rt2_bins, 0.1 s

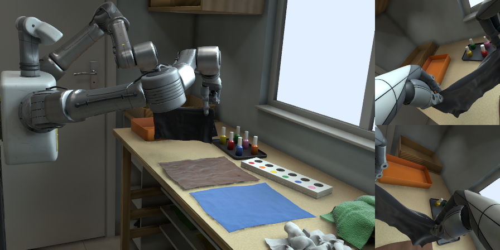R 658 -169 196, 0 0 -100, 63 78 0, 0, tips 17 43 135, 18 58 136, 7 48 68, -12 47 60. L 503 -62 195, 0 0 -100, -63 -78 0, 0, tips 20 -57 132, 25 -72 135, 7 -72 134, -11 -70 132. Base. Camera -11 -1473 517, 40 88 -25, 91 -40 5

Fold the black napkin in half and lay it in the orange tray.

0 128 128 128 128 128 132 255 128 128 128 128 128 128 128 128 128 128 128 128 126 125 128 128 128 132 255 128 128 128 128 128 128 128 128 128 128 128 128 128 128 128
